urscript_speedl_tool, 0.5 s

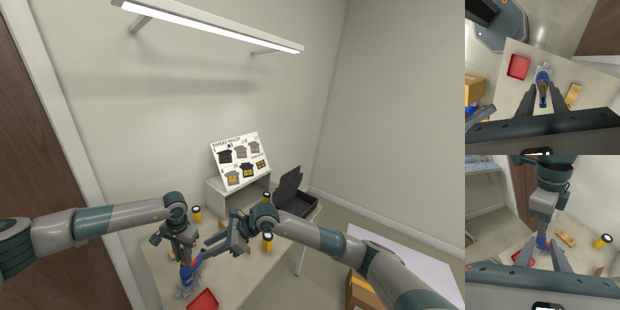R -93 536 397, -76 64 7, 8 0 100, 40. L -185 604 404, 0 100 0, -94 0 34, 34. Base. Camera 1568, 0 39 92, 100 0 0

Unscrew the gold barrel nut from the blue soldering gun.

speedl(in_tool([0.000, 0.000, 0.000, 0.00, 0.00, 0.00]), a=5) # right
rq_move(176) # right
speedl(in_tool([0.000, -0.001, 0.001, 0.00, 0.00, 0.06]), a=5) # left
rq_move(228) # left
set_base([0.000, 0.000, 0.000])
